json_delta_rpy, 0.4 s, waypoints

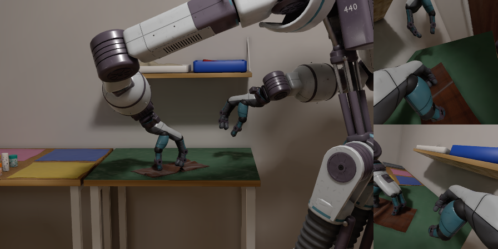R 512 -151 899, 34 19 -92, 93 -20 31, 44, tips 21 26 153, 30 90 155, 6 90 154. L 618 56 780, 0 -1 -100, 11 99 -1, 71, tips 21 -10 153, 30 -102 154, 6 -102 154. Base. Camera -784 1398 1202, 69 -71 -14, -72 -70 -1

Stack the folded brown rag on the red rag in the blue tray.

{"right": {"position": {"x": 0.9, "y": 0.0, "z": 0.1}, "thumb": {"thumb_x": 0.2, "thumb_y": 0.6, "thumb_z": 0.0}, "index": {"index_x": 0.0, "index_y": -0.8, "index_z": 0.0}, "middle": {"middle_x": 0.0, "middle_y": -0.7, "middle_z": 0.0}}, "left": {"position": {"x": -0.6, "y": 0.6, "z": -4.0}, "rotation": {"roll": 0.0, "pitch": 0.1, "yaw": 0.0}, "grip": 0.48, "thumb": {"thumb_x": 0.2, "thumb_y": -8.0, "thumb_z": 0.0}, "index": {"index_x": 0.0, "index_y": 7.1, "index_z": 0.0}, "middle": {"middle_x": 0.0, "middle_y": 6.4, "middle_z": 0.0}}, "base": {"forward": 0.0, "left": 0.1, "turn_left": 0.0}}
